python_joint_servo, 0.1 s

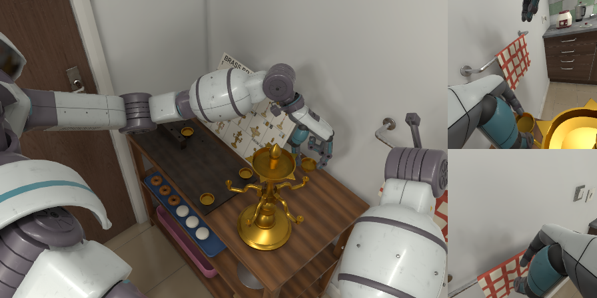R joints 56 68 -27 104 48 -69 86, 766 -505 442, 45 37 -81, 64 -76 0, 11, tips 21 36 153, 23 81 155, 8 54 92. L joints 67 4 -47 79 57 -76 4, 723 -225 272, -21 -17 -96, -61 79 -1, 24, tips 23 -27 153, 23 -86 155, 9 -56 78. Torso joints 538. Base. Camera 61 -608 1117, 44 51 -74, 76 -65 0
right.servo_j([0.970, 1.181, -0.466, 1.808, 0.844, -1.211, 1.506])
right.gripper.move(0.011)
right.move_thumb(0.021, 0.036, 0.153)
right.move_index(0.023, 0.081, 0.155)
right.move_middle(0.008, 0.054, 0.092)
left.servo_j([1.176, 0.072, -0.817, 1.382, 0.992, -1.326, 0.069])
left.gripper.move(0.024)
left.move_thumb(0.023, -0.027, 0.153)
left.move_index(0.023, -0.086, 0.155)
left.move_middle(0.009, -0.056, 0.078)
torso.move(0.538)
base.move(0.000, 0.000, 0.000)

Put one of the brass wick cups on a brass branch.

right.servo_j([0.969, 1.182, -0.465, 1.809, 0.844, -1.210, 1.507])
right.move_thumb(0.022, 0.036, 0.153)
right.move_middle(0.009, 0.054, 0.092)
left.servo_j([1.164, 0.065, -0.825, 1.352, 1.012, -1.309, 0.006])
left.gripper.move(0.009)
left.move_thumb(0.024, -0.042, 0.150)
left.move_index(0.025, -0.071, 0.152)
